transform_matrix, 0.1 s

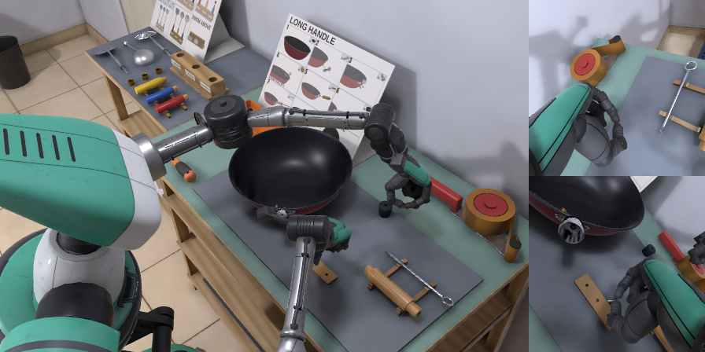R 538 102 61, -4 -2 -100, 56 83 -4, 0, tips 17 35 106, 19 54 108, 6 44 67, -10 41 60, -22 40 55. L 730 163 113, -23 -13 -96, -97 6 23, 0, tips 18 -36 106, 19 -54 108, 7 -45 65, -10 -43 57, -22 -41 52. Base. Camera 425 -585 952, 1 73 -68, 99 -9 -8
right matrix: -0.827 0.560 -0.043 0.538 0.562 0.827 -0.017 0.102 0.027 -0.038 -0.999 0.061; gripper: 0.000; thumb: 0.017 0.035 0.106; index: 0.019 0.054 0.108; middle: 0.006 0.044 0.067; ring: -0.010 0.041 0.060; little: -0.022 0.040 0.055
left matrix: -0.026 -0.972 -0.234 0.730 -0.990 0.057 -0.127 0.163 0.137 0.229 -0.964 0.113; gripper: 0.000; thumb: 0.018 -0.036 0.106; index: 0.019 -0.054 0.108; middle: 0.007 -0.045 0.065; ring: -0.010 -0.043 0.057; little: -0.022 -0.041 0.052
base: 0.000 0.000 0.000

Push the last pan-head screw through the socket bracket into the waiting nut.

right matrix: -0.697 0.663 -0.274 0.531 0.674 0.736 0.066 0.112 0.246 -0.139 -0.959 0.065; thumb: 0.017 0.039 0.105; index: 0.019 0.051 0.106; ring: -0.010 0.042 0.060; little: -0.021 0.040 0.055
left matrix: 0.170 -0.929 -0.329 0.703 -0.972 -0.103 -0.210 0.175 0.162 0.355 -0.921 0.135; thumb: 0.019 -0.039 0.105; index: 0.020 -0.051 0.106; middle: 0.007 -0.044 0.065; little: -0.021 -0.041 0.053
